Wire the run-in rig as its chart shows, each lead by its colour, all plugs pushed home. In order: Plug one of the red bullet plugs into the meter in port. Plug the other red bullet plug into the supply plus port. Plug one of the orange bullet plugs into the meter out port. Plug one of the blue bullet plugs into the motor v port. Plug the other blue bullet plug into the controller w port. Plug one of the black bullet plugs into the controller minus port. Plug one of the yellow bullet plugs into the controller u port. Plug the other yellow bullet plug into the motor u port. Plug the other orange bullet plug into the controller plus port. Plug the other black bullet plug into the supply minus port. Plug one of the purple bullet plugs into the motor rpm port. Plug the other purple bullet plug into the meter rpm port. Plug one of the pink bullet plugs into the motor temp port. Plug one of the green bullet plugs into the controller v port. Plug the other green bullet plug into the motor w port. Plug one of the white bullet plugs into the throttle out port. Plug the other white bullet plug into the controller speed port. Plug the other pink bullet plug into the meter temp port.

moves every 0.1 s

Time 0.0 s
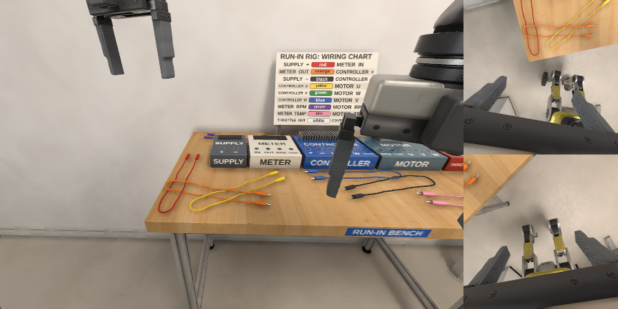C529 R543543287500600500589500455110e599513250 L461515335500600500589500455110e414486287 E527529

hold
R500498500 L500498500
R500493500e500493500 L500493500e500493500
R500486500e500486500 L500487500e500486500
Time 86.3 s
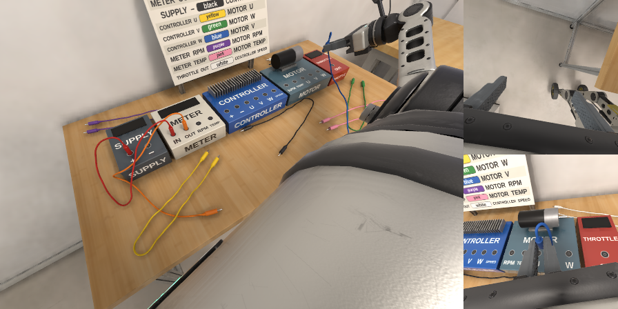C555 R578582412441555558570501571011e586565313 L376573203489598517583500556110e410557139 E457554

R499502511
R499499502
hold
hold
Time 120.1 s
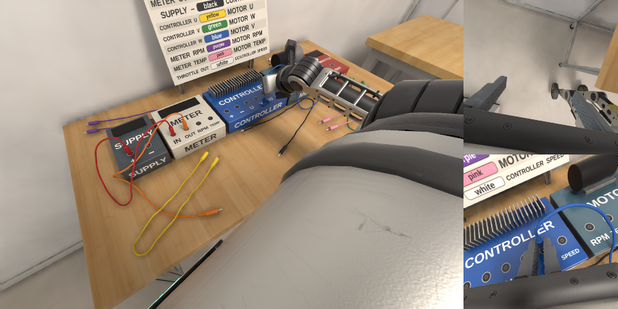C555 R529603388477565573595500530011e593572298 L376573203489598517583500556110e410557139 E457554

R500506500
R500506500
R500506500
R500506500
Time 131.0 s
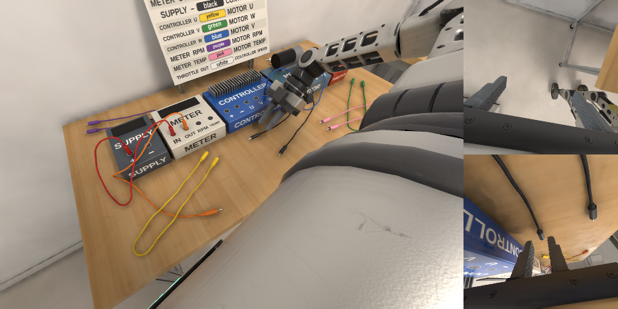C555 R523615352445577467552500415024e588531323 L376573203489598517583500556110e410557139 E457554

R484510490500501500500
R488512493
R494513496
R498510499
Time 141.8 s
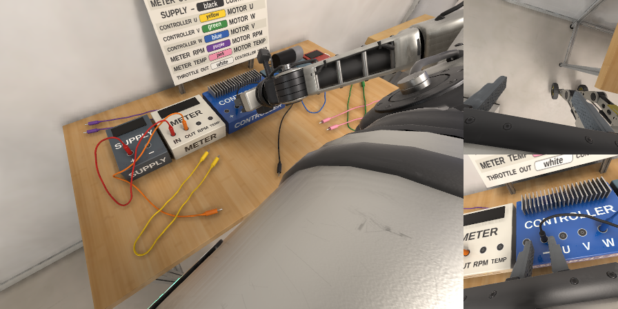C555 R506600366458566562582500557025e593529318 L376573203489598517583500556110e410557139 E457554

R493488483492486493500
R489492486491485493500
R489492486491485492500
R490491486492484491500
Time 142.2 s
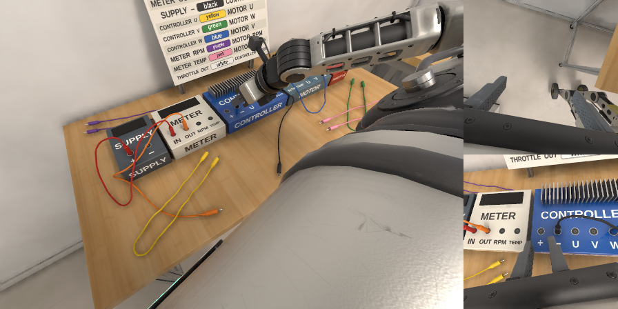C555 R503594358454578542568500574025e593526317 L376573203489598517583500556110e410557139 E457554

R490492485493484491500
R490494485493484491500
R490495485493484491500
R490496485494484490500
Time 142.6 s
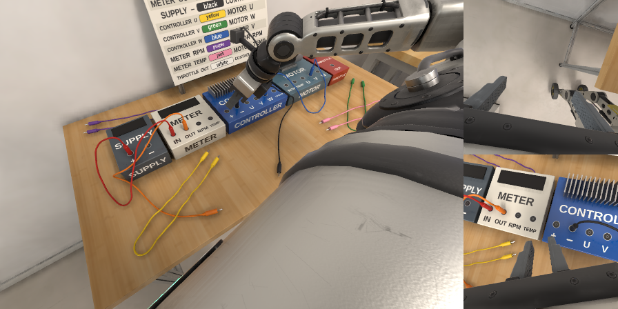C555 R499591352458588523549501587025e590531320 L376573203489598517583500556110e410557139 E457554

R491498486495485489500
R491500486496485489500
R491501486496484489500
R491503486497484489500
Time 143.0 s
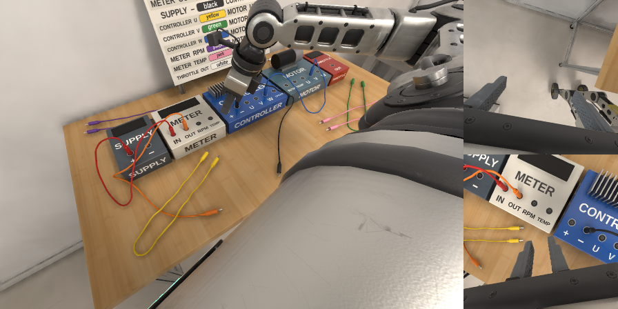C555 R495590346469595508527501596025e582540327 L376573203489598517583500556110e410557139 E457554

R491504486498485489500
R492506486498485488500
R492507487499485488500
R491507487500485489500e470510512
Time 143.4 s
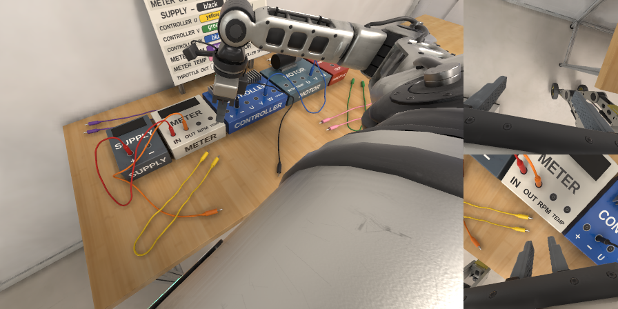C555 R491592340485599500504501600025e570549332 L376573203489598517583500556110e410557139 E457554

R491508487500485489500
R491507487501485489500
R492507488501485488500
R492507488502484488500
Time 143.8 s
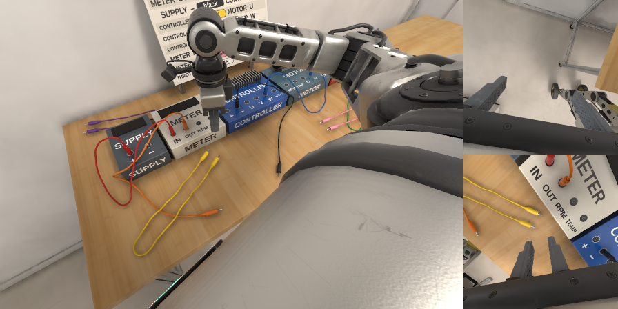C555 R487595334502600499482501598025e557552336 L376573203489598516583500556110e410557139 E457554

R491507488503484489500e470499507
R491507488504485490500e471492507
R491507489504485490500e470487507
R491508489504485490500e469486506
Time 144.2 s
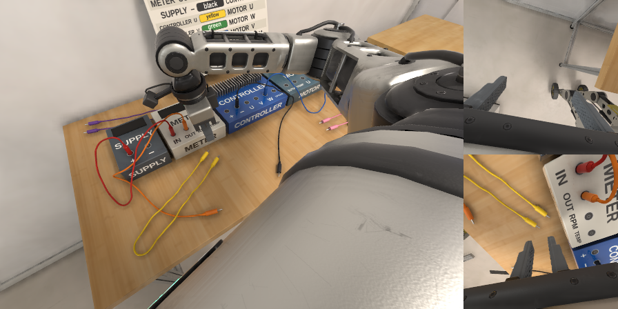C555 R483599329517598506460501592025e544550339 L376573203489598516583500556110e410557139 E457554

R491507490505485490500e468487504
R492508491506485491500e469488502
R492509492506485491500e471488501
R493510493506486492500e472490499
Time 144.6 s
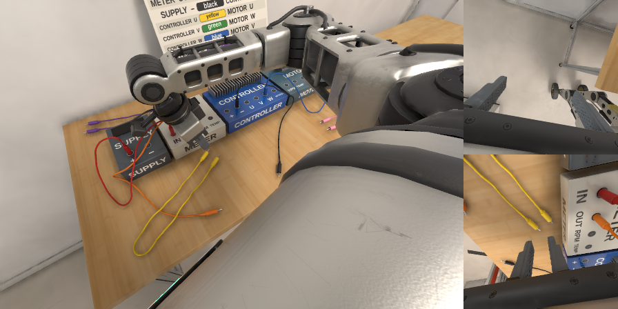C555 R480602326529594519441501580025e531545341 L376573203489598516583500556110e410557140 E457554

R493510494507486493500e472492497
R494511495507487493500e473493496
R494511496507487493500e472490495
R495512496507487494500e473490494
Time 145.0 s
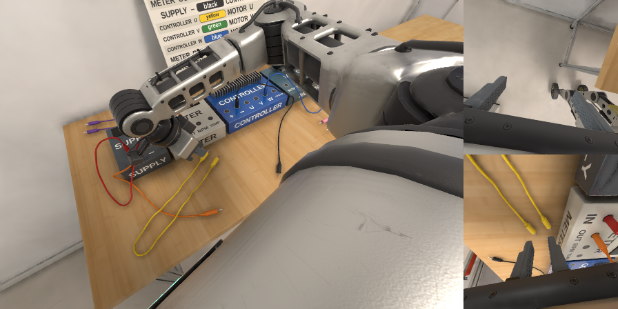C555 R477607323533588535426501567025e519541339 L376573203489598516583500556110e410557139 E457554

R495513497507487494500e474492493
R495513497507488495500e475493492
R495512497507488496500e476494491
R496509498506490497500e480498491
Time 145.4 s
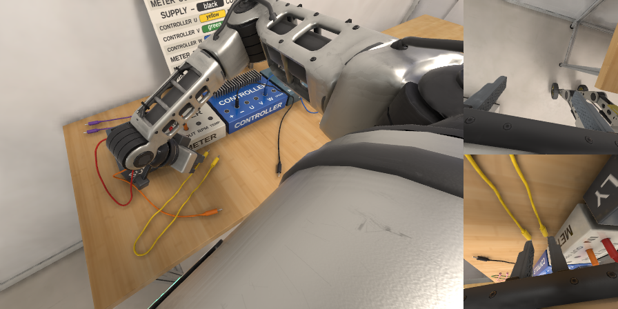C555 R475612322532580550415501552025e508538336 L376573203489598516583500556110e410557139 E457554

R497507498505493497500e485500493
R498504499e492501496
Re498501499
hold
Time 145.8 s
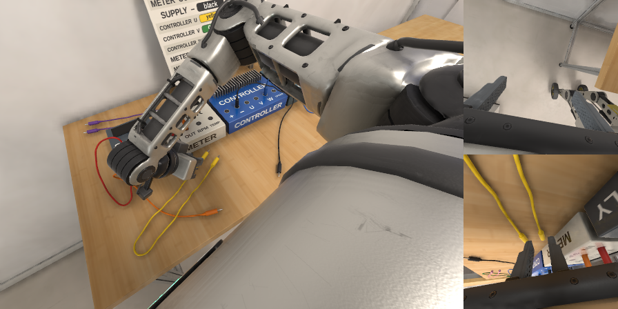C555 R474614322531577556412501547025e504538334 L376573203489598517583500556110e410557140 E457554

R500500500500499500500
hold
hold
R503503506500501500500
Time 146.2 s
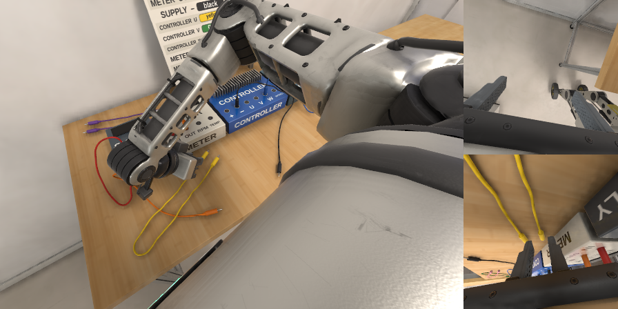C555 R474614322530577556411501546025e504538334 L376573203489598517583500556110e410557140 E457554

R506507513
R508510517501501501500
R508510517
R506511512
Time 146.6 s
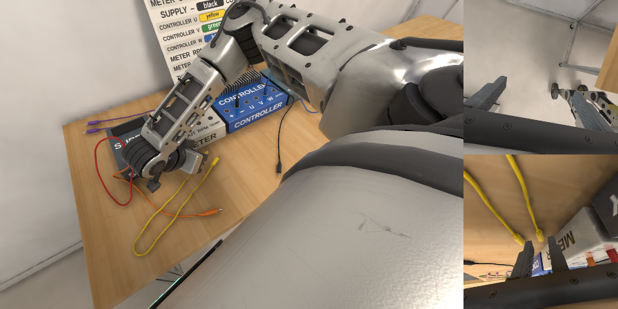C555 R477617327530577557412500547025e509539336 L376573203489598517583500556110e410557139 E457554

R504513506
R501511502
R500507500
R500503500
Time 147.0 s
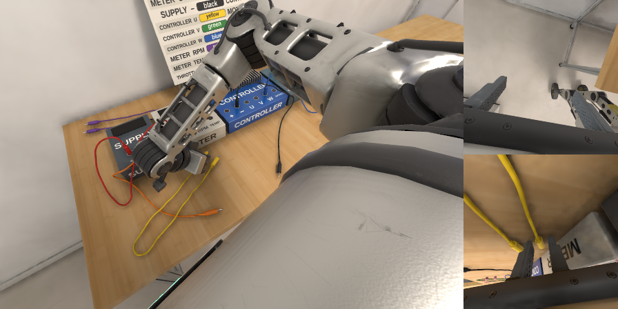C555 R478622330530577557412500547025e509541336 L376573203489598517583500556110e410557139 E457554

hold
R500500500500500500475
hold
hold
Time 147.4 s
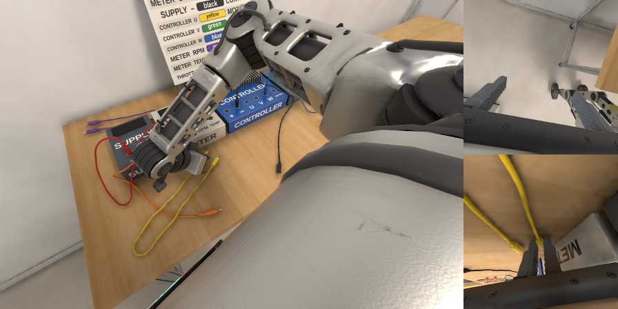C555 R478622330530577557412500547011e509541336 L376573203489598517583500556110e410557140 E457554

hold
hold
hold
R500490500499501500500
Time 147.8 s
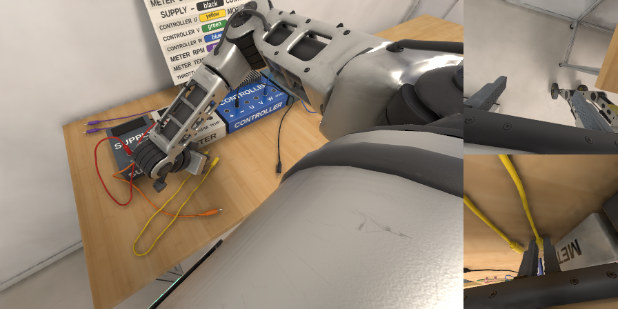C555 R478622330530577557412500547010e509541336 L376573203489598517583500556110e410557140 E457554

R501480500498503501500
R503470501495506503500
R505466503493509504500
R508471506492512505500
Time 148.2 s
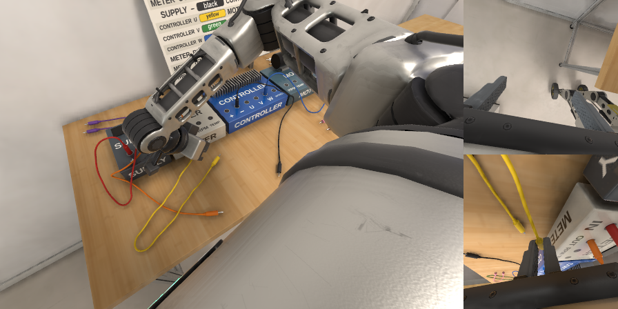C555 R479609330532582547417500556010e516535339 L376573203489598517583500556110e410557140 E457554

R511482507491514506500
R513489508490514507500
R513490509491514508500e535492505
R512491509492514509500e534491503
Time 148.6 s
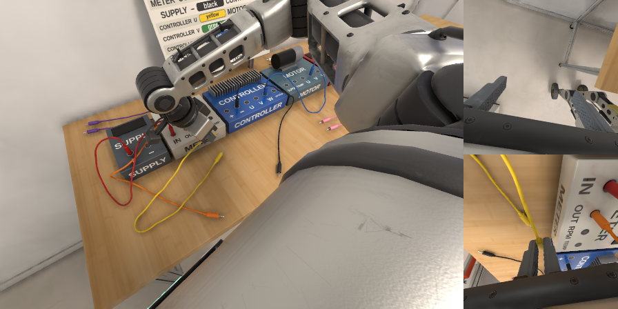C555 R485604334530591529431500572010e530531342 L376573203489598517583500556110e410557139 E457554

R512491509492514509500e537495502
R512491509492514509500
R512491510493514510500
R511491510494514510500
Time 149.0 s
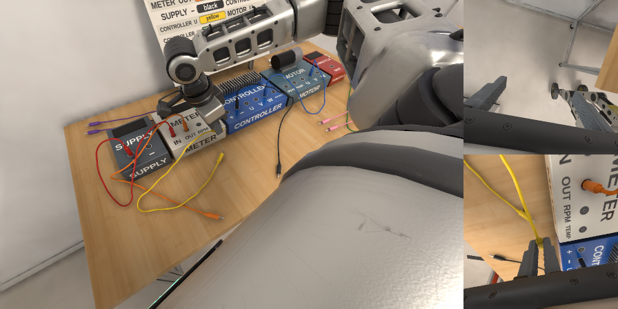C555 R490601338520597513447500585010e546531342 L376574203489598517583500556110e410558139 E457554

R510490510494514510500
R511491510494514511500
R511492511495514511500
R512492511496514511500
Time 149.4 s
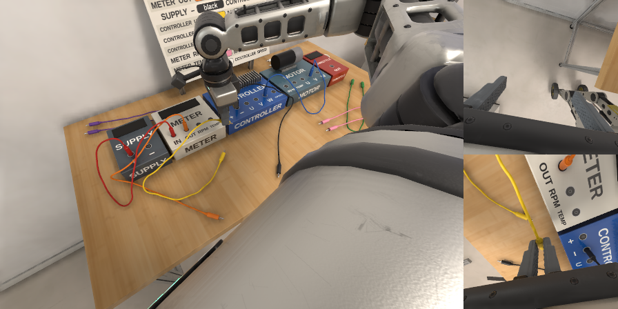C555 R495597342506600502466500594010e561531338 L376574203489598517583500556110e410558139 E457554

R511492512496515511500
R511492512497514512500
R512493513498514512500
R512493513498514512500
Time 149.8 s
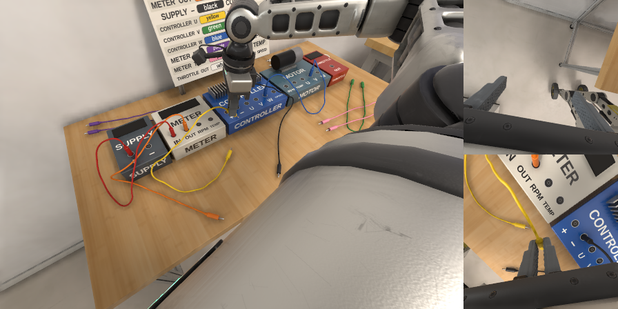C555 R500594348488599499487500599010e574531333 L376574203489598517583500556110e410558139 E457554

R512493514499514512500
R512494514499514512500
R512494514500514512500
R512493515501514512500
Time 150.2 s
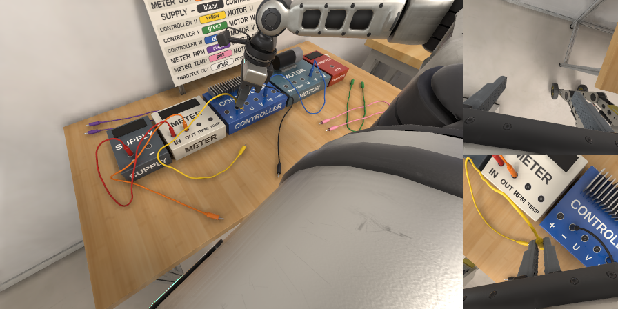C555 R505591354471596502508500600010e586532325 L376574203489598517583500556110e410558139 E457554

R512494515502514512500e523506479
R512494515502514512500
R513493516502514512500
R513493516503514512500
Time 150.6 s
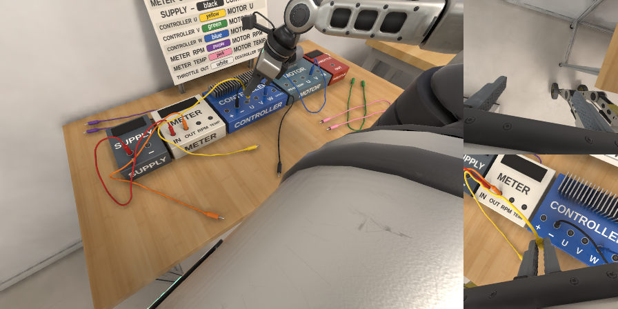C555 R510587360455589513529500596010e595532316 L376573203489598517583500556110e410557140 E457554

R513494516504514512500
R513494517505514511500e514505479
R511493518505514511500
R504493520506514511500
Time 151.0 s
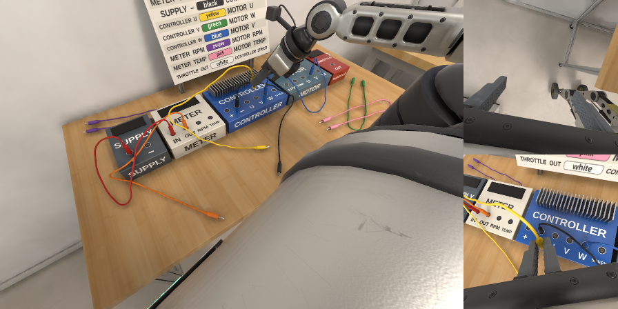C555 R515584368446579530548500588010e601533308 L376572203489598517583500556110e410557140 E457554

R497495523506514510500
R492505522506514509500
R491517519506512508500
R494529511505509506500
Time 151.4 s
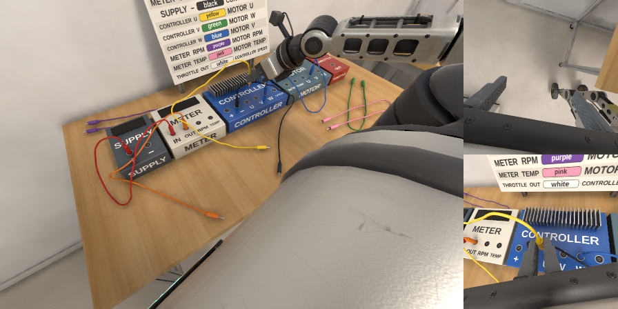C555 R512588377443568546564500577010e600533309 L376572203489598517583500556110e410557140 E457554

R498537504504506504500
R500533501503503503500
R500523500501502502500
R500512500
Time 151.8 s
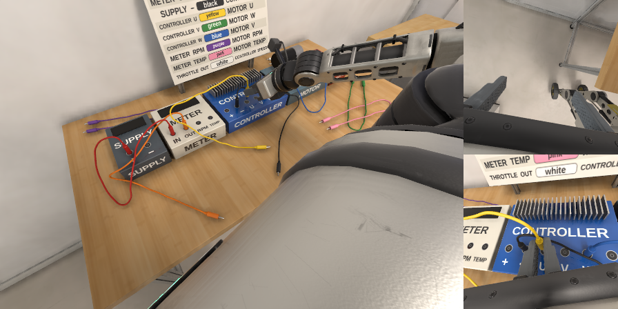C555 R512599377443564551567500574010e597534312 L376572203489598517583500556110e410557140 E457554

hold
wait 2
R501501500
R501503500
R501504500
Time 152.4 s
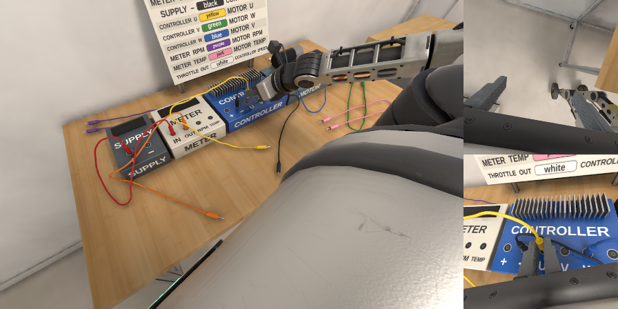C555 R512601377444565551567500574010e597534313 L376572203489598517583500556110e410557140 E457554

R500505500
R500505500
R500506500
R500506500
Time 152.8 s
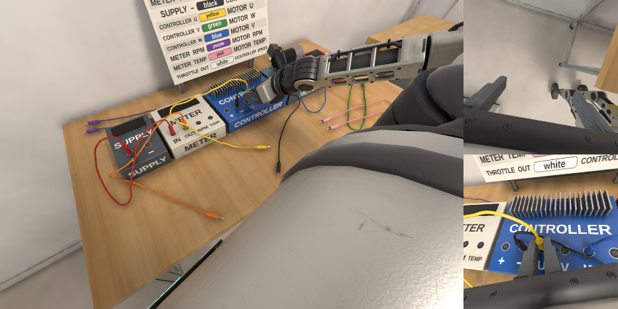C555 R512603377443564551567500574010e596534314 L376572203489598517583500556110e410557140 E457554

R500507500
R500508500
R500508500
R500509500
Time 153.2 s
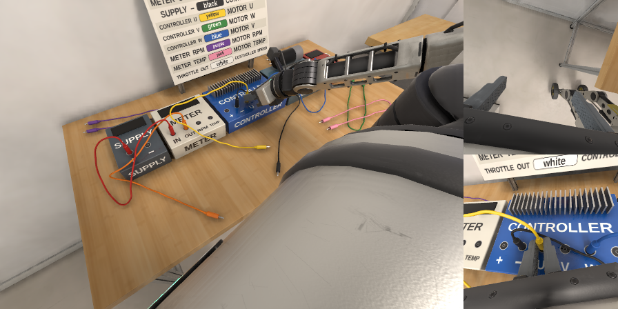C555 R512605377443564552567500574010e596534314 L376572203489598517583500556110e410557140 E457554

R500510500
R500511500
R500511500
R500513500
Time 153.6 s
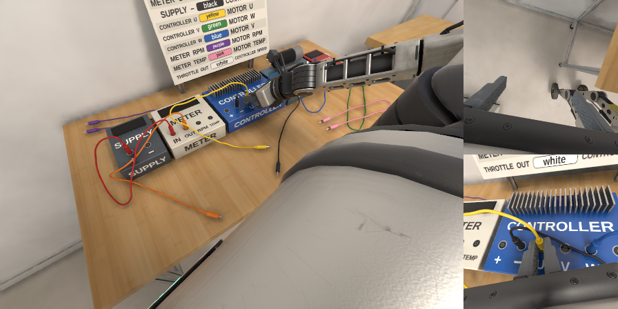C555 R512606378443563553567500574011e595535315 L376573203489598517583500556110e410557140 E457554

R500516500e493497508
R500502502499500500500e500500500
R500501501498500498500
hold
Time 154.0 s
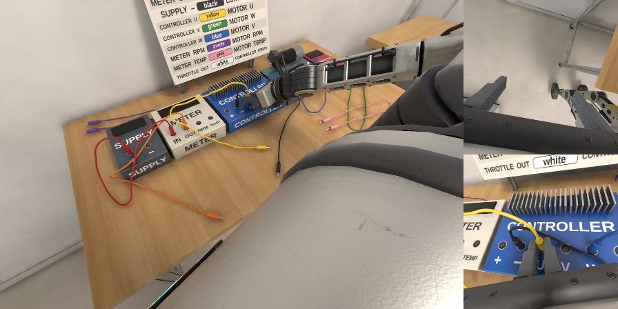C555 R512606377443563552567500574011e596535314 L376573203489598517583500556110e410557139 E457554

hold
hold
hold
R501501500499500500514
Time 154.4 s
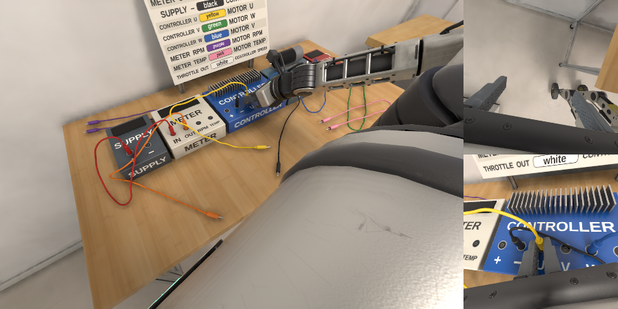C555 R512606377443564552567500574011e595535315 L376573203489598517583500556110e410557140 E457554

R501501500499500499500
R500501500
hold
R500499499
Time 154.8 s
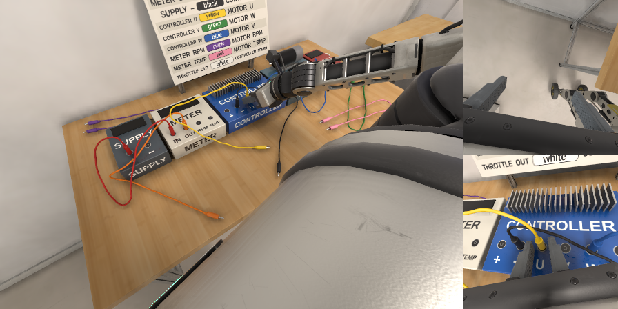C555 R512606377443565551567500574025e595535315 L376573203489598517583500556110e410557140 E457554

R504493496
R509485492
R513477486498499498500
R513472482496497495500
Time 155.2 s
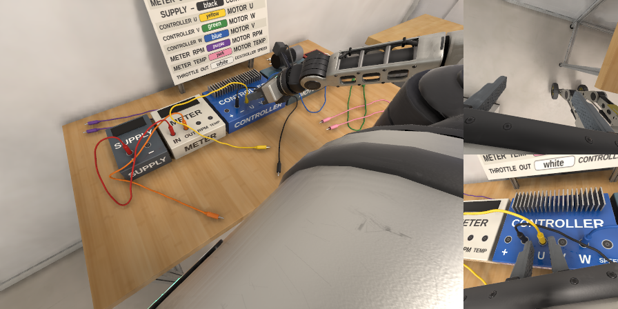C555 R516599373444567550567500574025e600533309 L376573203489598517583500556110e410557140 E457554

R507476481493494492500
R500484483491492489500
R496489485490490487500
R495490485490490486500
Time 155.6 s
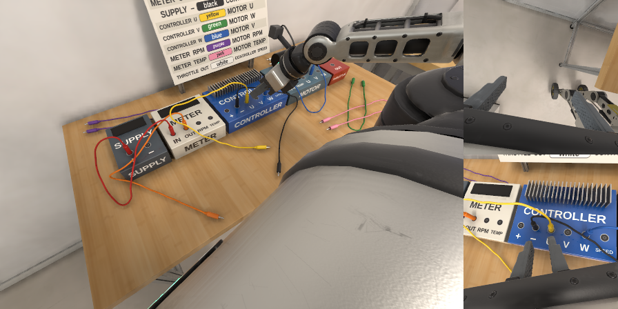C555 R516592366452581534557500582025e601530307 L376573203489598517583500556110e410557140 E457554

R496491484490491486500
R497494484491491486500
R497498485492491486500
R498501485492491486500
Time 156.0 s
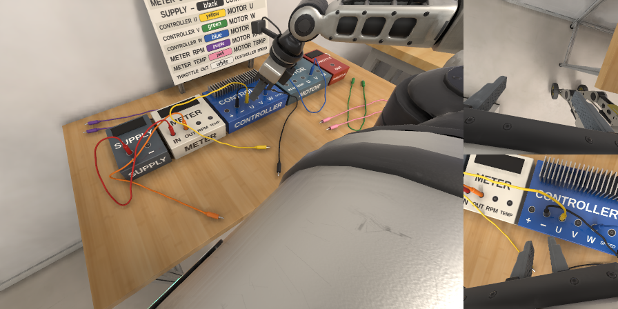C555 R515590359466593517546500589025e597530313 L376573203489598517583500556110e410557140 E457554

R498503485493491485500
R498506485494491485500
R498509485494491485500
R498511485494491485500
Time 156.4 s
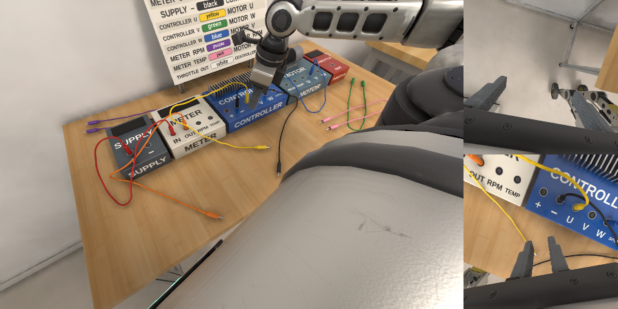C555 R514592353484598506535500594025e589532321 L376573203489598517583500556110e410557140 E457554

R498511485495491484500
R498511484495491484500
R498511485496491484500
R499511486497491484500
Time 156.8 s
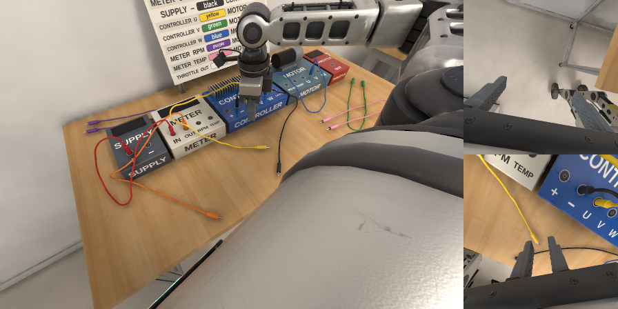C555 R513597346510599497520501598025e579535329 L376573203489598517583500556110e410557140 E457554

R499512487497491484500
R499513488497492485500
R499514489498492485500
R500515490499492485500
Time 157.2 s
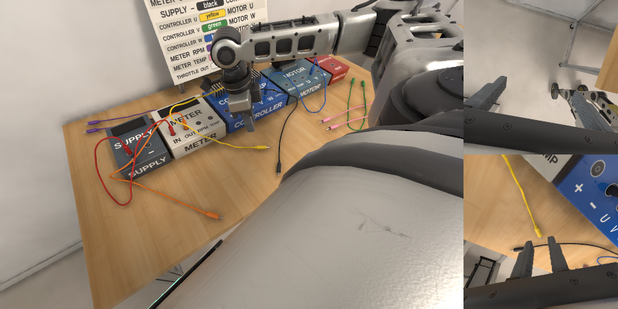C555 R513602341530595496509501600025e568538336 L376573203489598517583500556110e410557140 E457554

R500516491499492486500
R500516492500492486500e473508508
R500517494500492486500e472508507
R500517495501493487500e474510505
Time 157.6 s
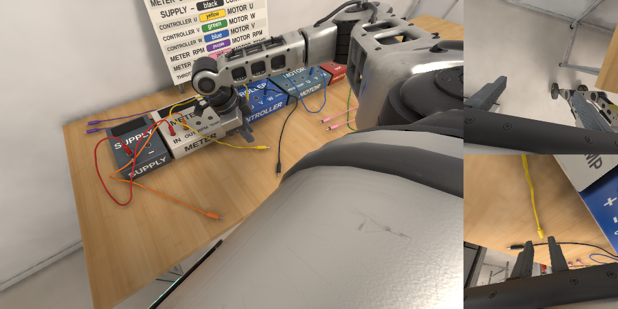C555 R513609338550587500498501600025e555542339 L376573203489598517583500556110e410557140 E457554

R500515495500494490500e478509503
R500511497500496493500e484504502
R500505499501498496500e491499502
R500501500501499499500
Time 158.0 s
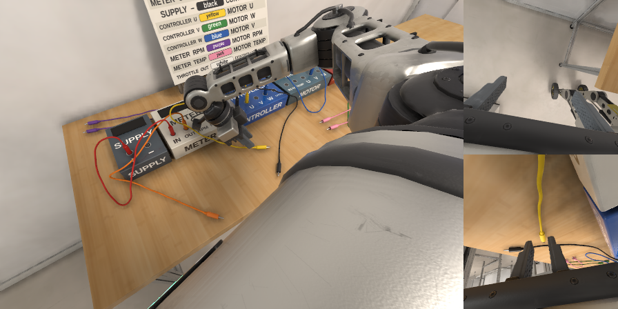C555 R513614337559580505491501600025e548544340 L376572203489598516583500556110e410557140 E457554

hold
R500500500
hold
R504502501500502498500
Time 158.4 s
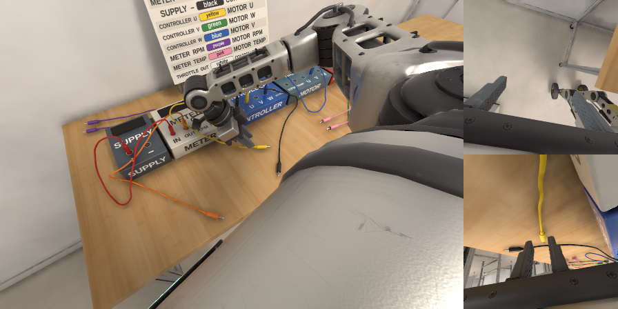C555 R513613336559581505491501600025e548544340 L376572203489598517583500556110e410557140 E457554

R509504502500503497500e500498500
R512506503500504496500e502497500
R513506503501503497500e503497500
R514507501500502498500e504497500
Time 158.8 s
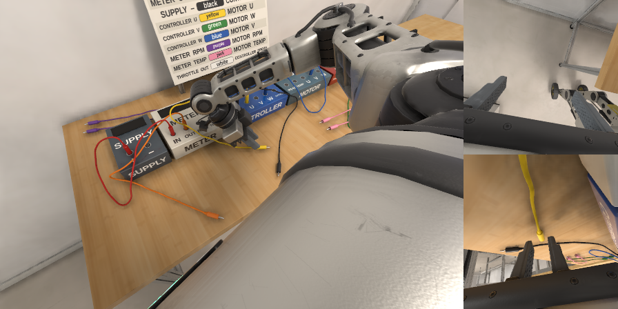C555 R518616337563577502496501600025e549544340 L376573203489598517583500556110e410557140 E457554

R513507501500501499500e507500499
R509509501
R506512500
R503511500
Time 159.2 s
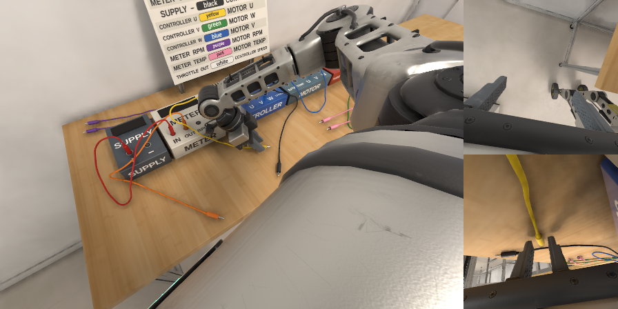C555 R522620338564577502497501600025e551544340 L376572203489598517583500556110e410557140 E457554

R501507500
R500503500
hold
R500501500500500500475
hold
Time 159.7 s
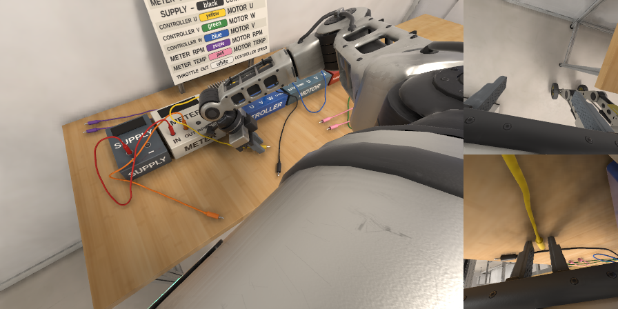C555 R522622338564577502497501600025e550545340 L376572203489598517583500556110e410557140 E457554

hold
hold
hold
hold
R500490499500501501500
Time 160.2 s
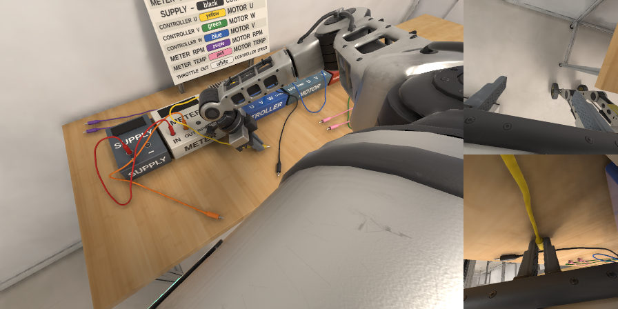C555 R522622338564577502497500600011e550545340 L376572203489598517583500556110e410557140 E457554

R500479500500503503500
R503468504500505506500
R507464508500508509500
R511471514500510512500
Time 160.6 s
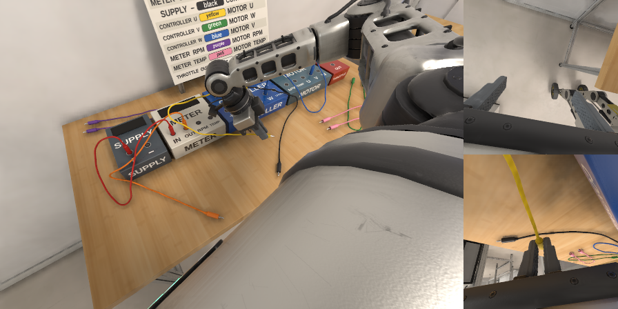C555 R524608340555583497506500600010e560539338 L376572203489598517583500556110e410557140 E457554

R515481519501512513500
R517487521502512514500
R517488522503512514500
R517489522503512514500
